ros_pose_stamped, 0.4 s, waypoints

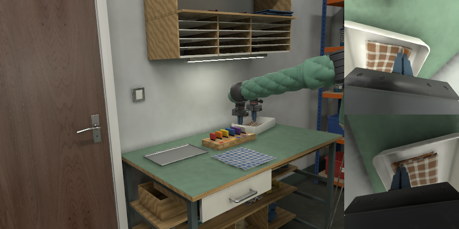R 989 -305 844, 0 0 -100, -98 -22 0, 2. L 943 -97 843, 0 0 -100, 98 22 0, 2. Base. Camera -427 1423 1346, 81 -55 -19, -57 -82 -6
right_pose: {position: {x: 0.9893, y: -0.3048, z: 0.8437}, orientation: {x: 0.781, y: -0.624, z: 0.000, w: 0.001}}
right_gripper: {position: 0.0024}
left_pose: {position: {x: 0.9429, y: -0.0968, z: 0.8429}, orientation: {x: -0.625, y: -0.781, z: 0.002, w: 0.000}}
left_gripper: {position: 0.0025}
base: {forward: 0.0000, left: 0.0000, turn_left: 0.000}

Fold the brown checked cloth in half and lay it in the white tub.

right_pose: {position: {x: 0.9979, y: -0.3030, z: 0.8385}, orientation: {x: 0.781, y: -0.624, z: 0.002, w: 0.001}}
right_gripper: {position: 0.0001}
left_pose: {position: {x: 0.9510, y: -0.0945, z: 0.8382}, orientation: {x: -0.625, y: -0.781, z: 0.001, w: -0.002}}
left_gripper: {position: 0.0000}
